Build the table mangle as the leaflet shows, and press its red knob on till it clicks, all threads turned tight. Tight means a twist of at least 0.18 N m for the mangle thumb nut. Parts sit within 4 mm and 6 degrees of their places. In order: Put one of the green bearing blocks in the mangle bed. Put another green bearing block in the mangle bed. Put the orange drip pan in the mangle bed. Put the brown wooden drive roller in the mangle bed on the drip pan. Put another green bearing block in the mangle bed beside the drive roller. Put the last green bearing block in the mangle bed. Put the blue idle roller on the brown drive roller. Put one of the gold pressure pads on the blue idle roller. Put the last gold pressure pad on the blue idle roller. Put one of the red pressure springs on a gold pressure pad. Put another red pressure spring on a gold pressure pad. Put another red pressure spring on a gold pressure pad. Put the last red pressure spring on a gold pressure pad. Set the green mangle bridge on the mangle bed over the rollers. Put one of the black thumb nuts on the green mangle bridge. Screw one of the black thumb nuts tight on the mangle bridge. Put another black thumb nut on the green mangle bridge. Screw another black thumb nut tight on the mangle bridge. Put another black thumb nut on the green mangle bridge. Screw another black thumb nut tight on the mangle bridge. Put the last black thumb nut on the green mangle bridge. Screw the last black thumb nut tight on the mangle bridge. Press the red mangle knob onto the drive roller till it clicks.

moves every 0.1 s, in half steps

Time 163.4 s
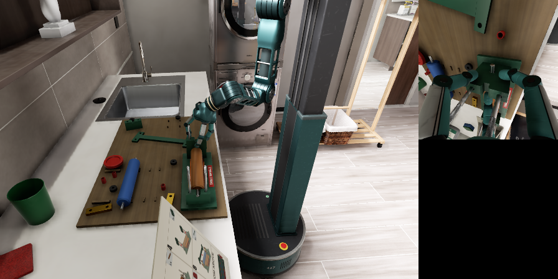C534 R484638463468593484587522456048t500469652i528516653m471517653e557610513

R500428500m502499500
R498410500
R488398499502498500500
R470398501506496501500
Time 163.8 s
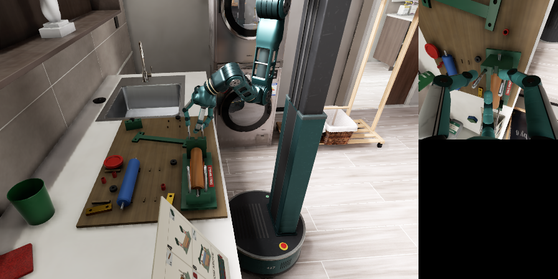C534 R484620463468593484587522456046t500469652i527516653m473516653e551609506

R427438507514492501500
R386486516522486502500
R369514528522484500500
R368524538518486500500
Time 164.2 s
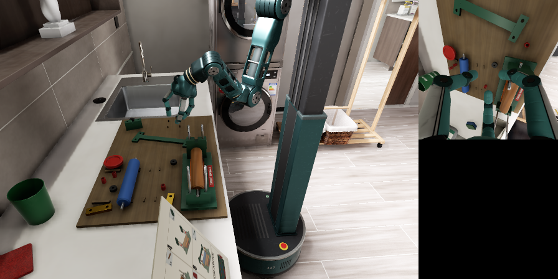C534 R463613466469595493591527468046t500469652i527516653m473516653e536605497

R373530551516488501500
R380534559514488501500
R387536568510490503500
R393538575506492503500
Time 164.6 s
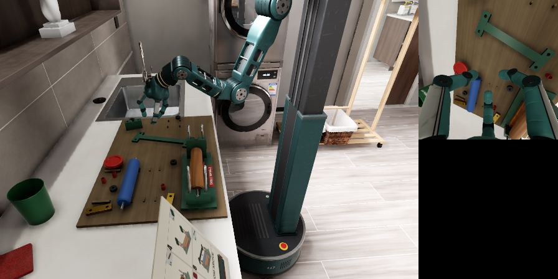C534 R437620479470595500593530478046t500469652i527516653m473516653e524601499

R400540585504494502500
R405542594504496502500
R415544601502498504500
R424544606499500506500
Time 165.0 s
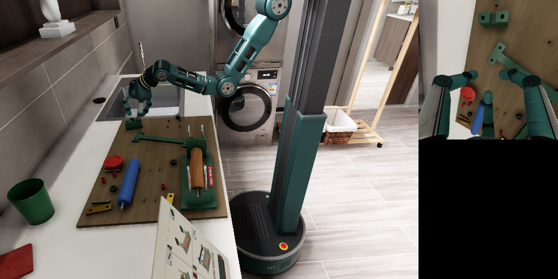C534 R417628498469595502594531482046t500469652i527516653m473516653e513597506

R436544609497502506500
R448544608497504506500
R461542595497506506500
R475538578495506506500
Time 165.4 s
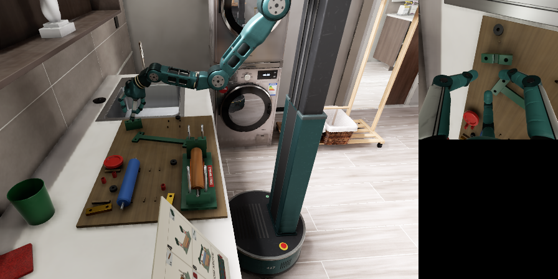C534 R405636520466594501592533480046t500469652i527516653m473516653e507593515

R487534553
R493528534500504504500
R497516514
R500506504
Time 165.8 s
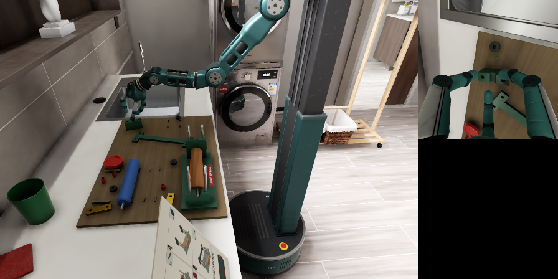C534 R403642529464593501591535477046t500469652i527516653m473516653e505592519

hold
R502502500
hold
hold
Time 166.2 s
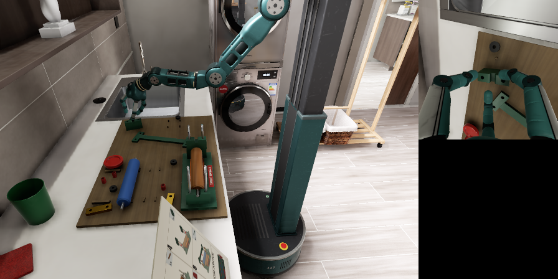C534 R403642529464593501591535477046t500469652i527516653m473516653e505592519

R500516498t500496500i503502500m497502500
R498536498498498500500
R498548498m498501500
R500548500
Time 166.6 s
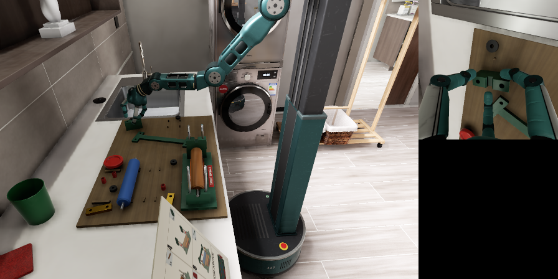C534 R403650528464593500591535477053t500465652i530517653m470517653e505591519

R500540498
R500526500
R500512500
hold
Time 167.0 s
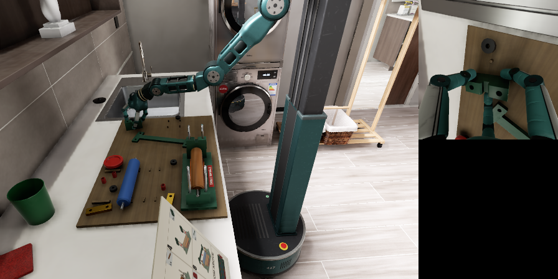C534 R403654528464593500591535477053t500465652i530517653m470517653e503590519

hold
Rt500509500i492495500m509495500
Rm513493500
Rt500507500
hold
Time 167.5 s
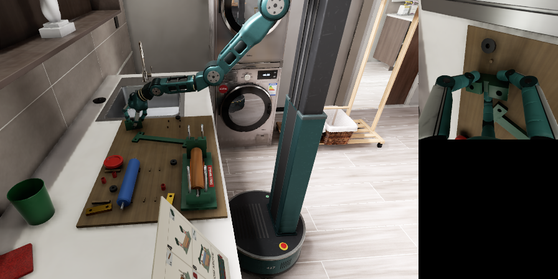C534 R403654528464593500591535477036t500473653i524514653m479512653e503590519

Rt500503500i497498499m509495498
Rt500504500i496498499m512493497
Rt500506499i495497498m515492495
Rt500507498i493496498m517490492
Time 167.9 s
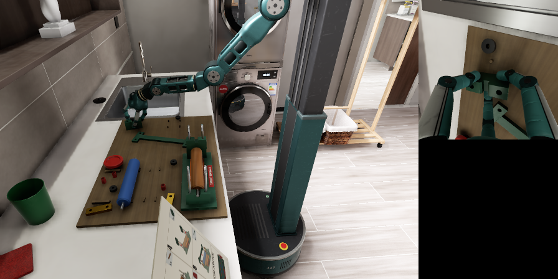C534 R403654528464593500591535477034t500474653i524514653m480511655e503590519

Rt500507497i492495497m518490490
Rt500508496i491495496
hold
hold
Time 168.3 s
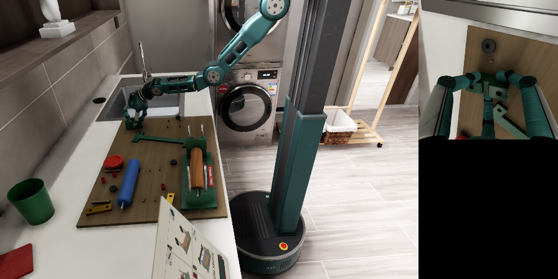C534 R403654528464593500591535477032t500475652i522513652m480511654e503590519

R500480500
R501460494
R497442472502498498500
R499440442503496492500
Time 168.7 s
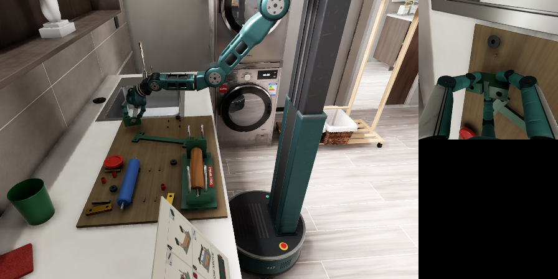C534 R403646524465594500592534478032t500475652i522513652m480512654e505592518

R504444408501494488500
R511456382501492486500
R520464367503494484500
R530468366505496484500
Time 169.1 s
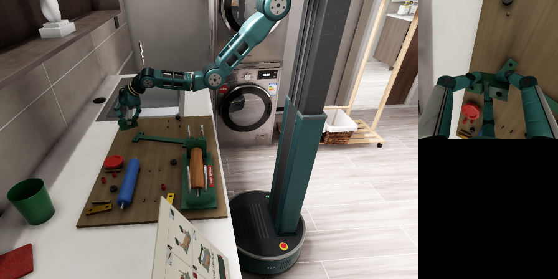C534 R406637499476597501596524483032t500475652i522513652m480512654e503589508

R538468367505498486500
R544468369505500488500
R552468372505502490500
R557468375505504492500
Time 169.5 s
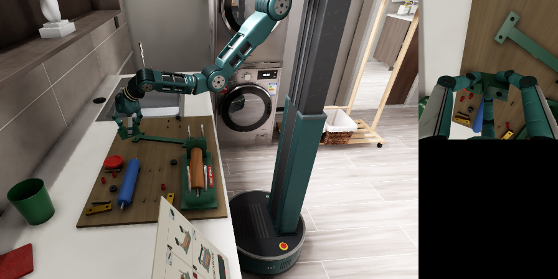C534 R416631472483598505597518483032t500475652i522513652m480512654e503586493

R563468379505506494500
R569466384506506497500
R574464386506508499500
R580466389504510500500
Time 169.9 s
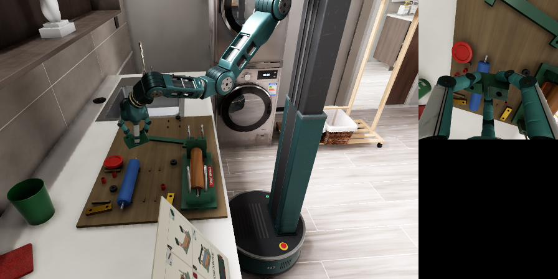C534 R431624447485598510596517479032t500475652i522513652m480512654e508583479

R586464393502510504500
R591464400501510506500
R597462404501512508500
R601464407499514508500
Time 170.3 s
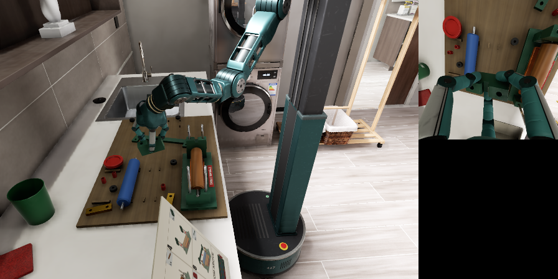C534 R451616425480597513593523471032t500475652i522513652m480512654e517580465

R606466413499514510500
R608464419497514514500
R611466428495512516500
R608470435493512513500
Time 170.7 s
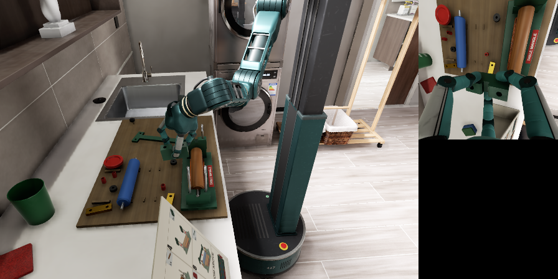C534 R474609408471595512587531461032t500475652i522513652m480512654e530577454

R595480448493512513500
R576490463495510512500
R546510480
R519522492498502502500
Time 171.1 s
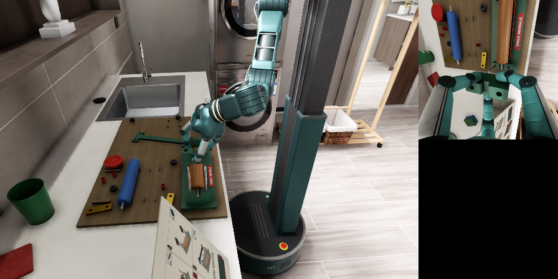C534 R488609401465593511582536455032t500476652i522513652m480512654e539576449

R502520500
hold
hold
hold
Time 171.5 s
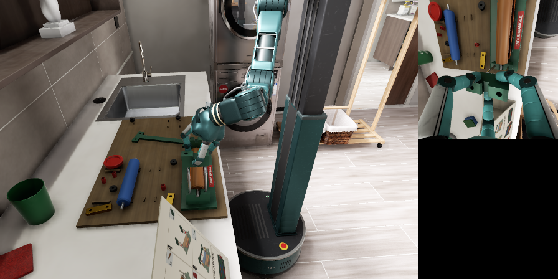C534 R488611401465593510582535455032t500476652i522513652m480512654e540576450

R502498502494498499500
R502496504486496499500
R502496504484496501500
R502494504486496501500
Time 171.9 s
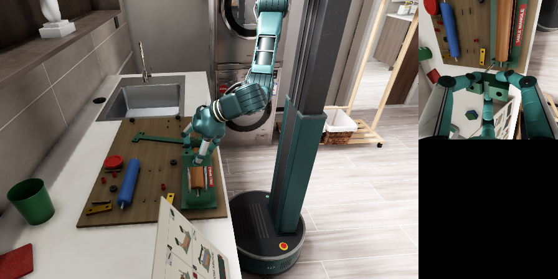C534 R488610401465594501583531454032t500476652i522513652m480512654e540580453

hold
hold
hold
R500502500498500500500
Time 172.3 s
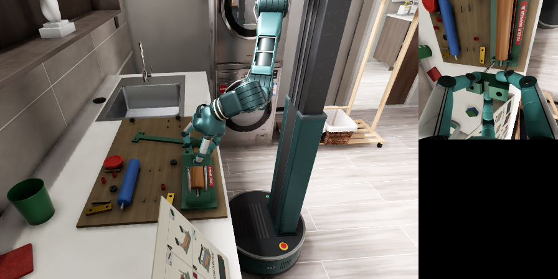C534 R488610401465594499583530454032t500476652i522513652m480512654e540582454

R498506500
R498508500498502500500
R500508502
R502508502
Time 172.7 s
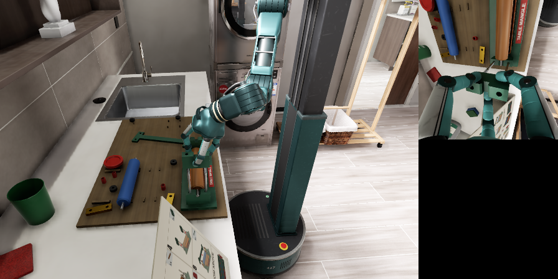C534 R488612402466594498583530453032t500476652i522513652m480512654e540582455

R502510500
R500514500
R500520500
R500524500
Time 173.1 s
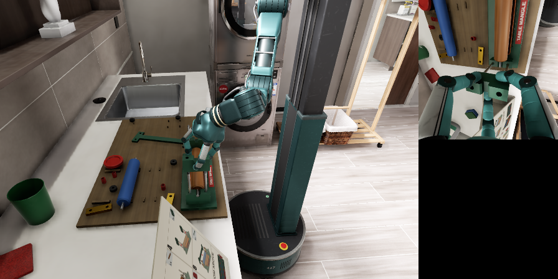C534 R488616401466594498583530453032t500476652i522513652m480512654e540583455

R500524500
R500524500
R500522500
R502514500
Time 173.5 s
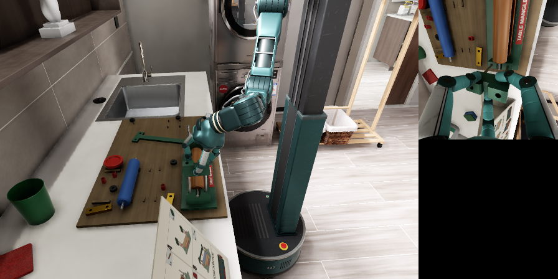C534 R488620401465594498583530453031t500476652i521512651m480512654e541584456

R502508500
Rt500498501i502501502m505497497
Rt500496502i504502503m508495496
Rt500496503i504503504m511494495
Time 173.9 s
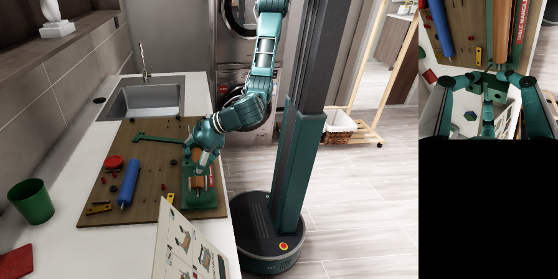C534 R488621401465594498583529453035t500473653i524514654m480512653e541584456

R502504504m513492494
R501504506t500501500i499499500m515491493
R500502502t500505498i494496497m516491493
R500500498
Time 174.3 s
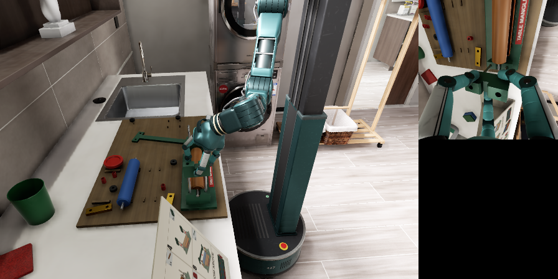C534 R488622401466594498583530453036t500472654i526515655m482511653e541585457

Rt500504498m502499500
R500498502t500506496m503498500
Rt500508494m505497498
R498500502t500508495m509495496
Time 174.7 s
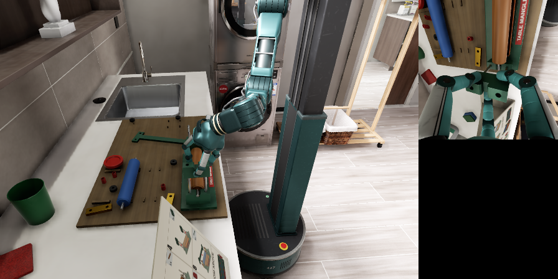C534 R488622401466594498583530453033t500476650i523514654m479512654e541584456

R500498500m512493494
R506498501t500503501m515491492
R504498500
R500500500
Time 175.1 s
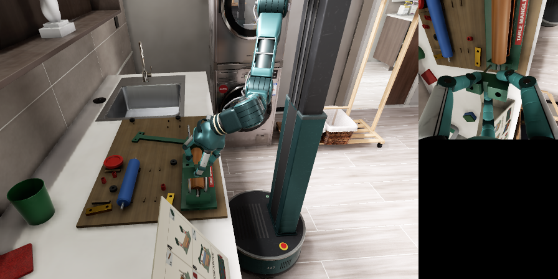C534 R488622401466594498583530453033t500476652i523514654m480512654e541585457

hold
R500498500
hold
hold
R500514500
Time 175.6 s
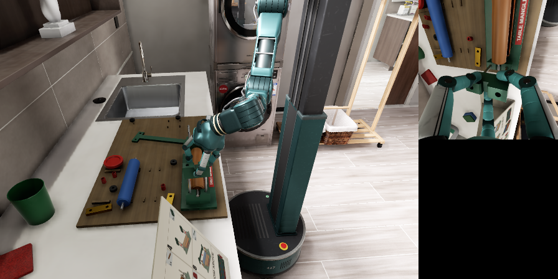C534 R488622401466594498583530453033t500476652i523514654m480512654e541584456

R500532500
R500546500
R500550498
R500550500
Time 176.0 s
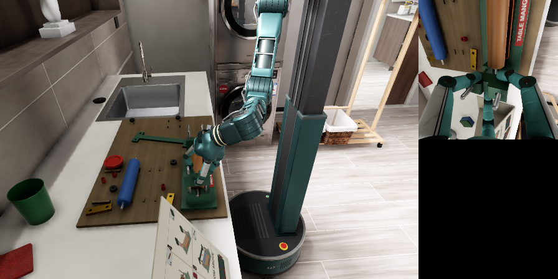C534 R488632401466594499583530453032t500476652i523514654m480512654e541585457

R500548500
R500540500t500497501m505497498
R500530500t500495502m508495497
R500516500t500495502m511494495
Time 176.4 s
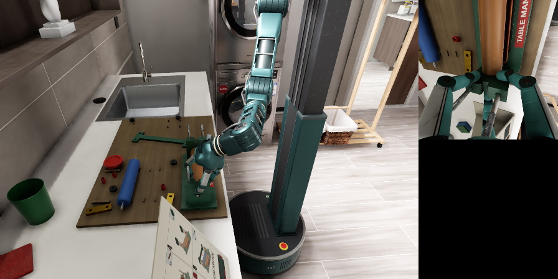C534 R488640401466594498583530453035t500472653i524514654m480512654e541585457

Rm514492493
Rt500501500m516491492
Rt500504498m517490491
Rt500503499i497498499m506496498
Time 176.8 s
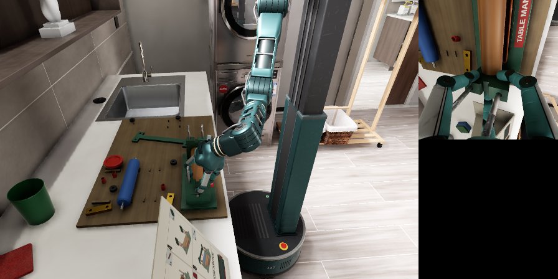C534 R488640401466594498583530453035t500472653i524514654m481511653e541585457

Rt500501500i499499500m502499500
Rt500499501i501500500m499500500
Rt500498500i501501500m499500499
Rt500497500i502501500m499501499
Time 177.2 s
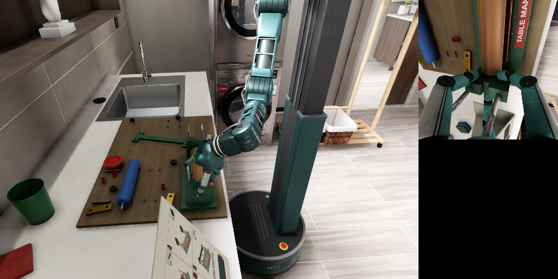C534 R488640401466594498583529453039t500470654i525514654m478512653e541585457

Rt500496500i503502500
Rt500495500i505503500m495503500
R500500500t500492499i508504499m489506499
Rt500489499i511506499m486508500
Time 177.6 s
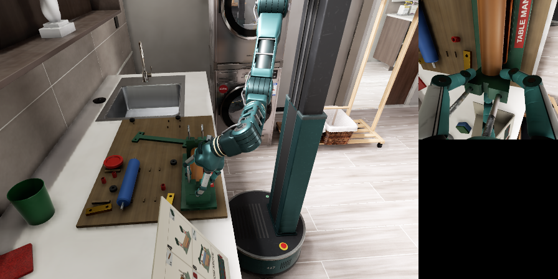C534 R488640401466594498583530453054t500462653i531518653m471516653e541585457

Rt500486499i513507499m484509500
Rt500491500i509505500m489506500
Rt500496500
hold
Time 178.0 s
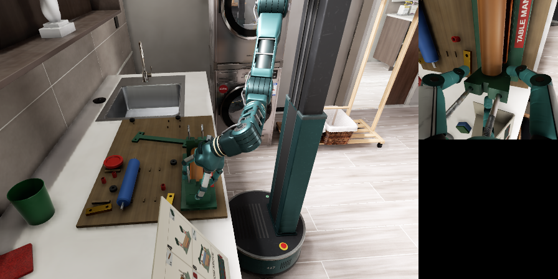C534 R488640401466594498583530453079t500452653i541524653m459524653e541585457

hold
R500496500
R500476500
R500452500
R500428504500498496500
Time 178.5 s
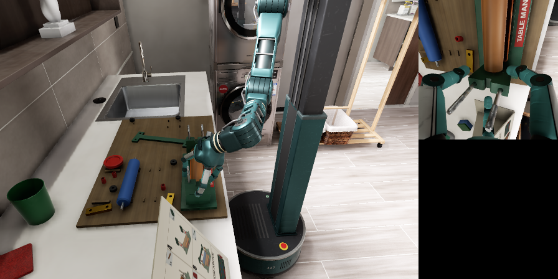C534 R488635401466594498583529453079t500452653i541524653m458524653e541585457

R497412512499494490500
R493406532498482478500
R493408552495470467500
R492418570495456469500
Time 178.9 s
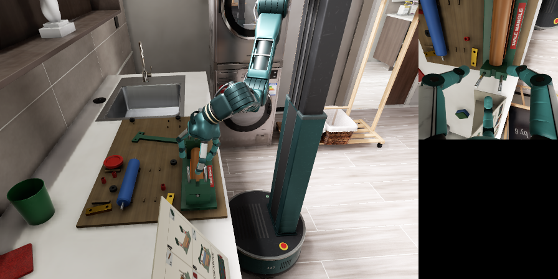C534 R488616407481598493592515463079t500452653i541524653m458524653e537588462

R492428584492444479500
R497440596493434489500
R501454604494430503500
R503468605495432516500
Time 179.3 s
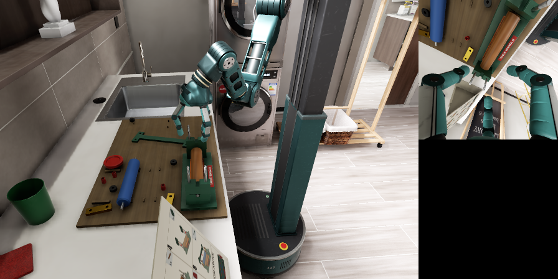C534 R487603426495598482600507508079t500452653i541524653m458524653e532596475

R506484591496442522500
R508496571498454522500
R510504547498470518500
R507506529499482512500
